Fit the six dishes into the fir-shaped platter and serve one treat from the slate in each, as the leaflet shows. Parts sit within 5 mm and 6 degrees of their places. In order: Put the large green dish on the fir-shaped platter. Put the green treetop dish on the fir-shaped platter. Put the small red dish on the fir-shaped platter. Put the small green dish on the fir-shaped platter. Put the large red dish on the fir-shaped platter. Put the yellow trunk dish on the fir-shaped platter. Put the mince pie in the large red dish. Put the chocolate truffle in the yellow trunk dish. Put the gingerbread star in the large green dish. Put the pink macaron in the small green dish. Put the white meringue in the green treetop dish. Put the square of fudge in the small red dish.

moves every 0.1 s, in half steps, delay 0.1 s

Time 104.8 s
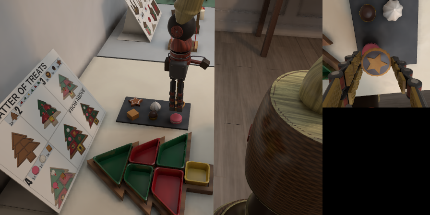C540 R516647431500600501520499598053e549480416

R485498380497480501500
R487496381497482501500
R487496381497482501500
R484498382497480501500
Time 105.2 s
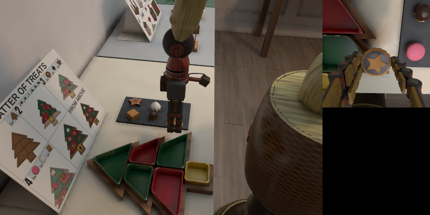C540 R512647405500600502506498600053e545479399

R484498382497480501500
R482498381496482500500
R482500381496482500500
R484504386497482501500
